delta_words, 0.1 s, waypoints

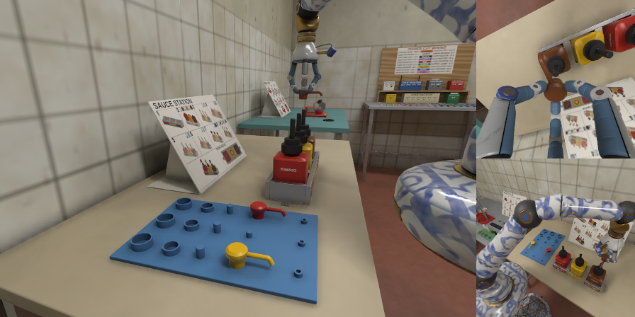R 224 29 917, 0 100 0, -95 0 -32, 31, tips 0 -24 146, 21 12 146, -20 11 146. Base. Camera 314, 0 29 96, 100 2 0

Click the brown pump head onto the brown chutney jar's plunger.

R right 3 down 25 near 4 close 16t500519491i478485487m522486487 B500500500
